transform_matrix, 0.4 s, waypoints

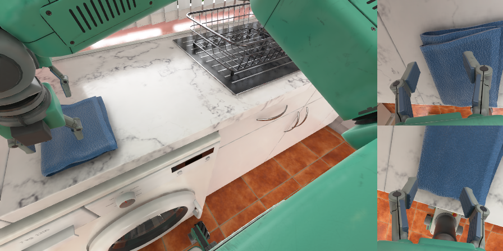R 408 102 993, 32 18 -93, 6 -98 -17, 66. L 578 114 991, 1 18 -98, -1 -98 -18, 68. Base. Camera 112 -37 1259, 57 -32 -76, -48 -88 0
right matrix: 0.944 0.061 0.325 0.408 0.001 -0.984 0.180 0.102 0.330 -0.170 -0.928 0.993; gripper: 0.066
left matrix: 1.000 -0.007 0.008 0.578 -0.008 -0.983 0.185 0.114 0.007 -0.185 -0.983 0.991; gripper: 0.068
base: 0.000 0.000 0.000

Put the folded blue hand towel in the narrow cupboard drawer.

right matrix: 0.873 0.442 0.207 0.429 0.442 -0.896 0.049 0.078 0.207 0.049 -0.977 1.023; gripper: 0.062
left matrix: 0.992 -0.129 0.004 0.572 -0.129 -0.991 0.045 0.186 -0.002 -0.045 -0.999 1.021; gripper: 0.080
base: 0.000 0.000 0.001
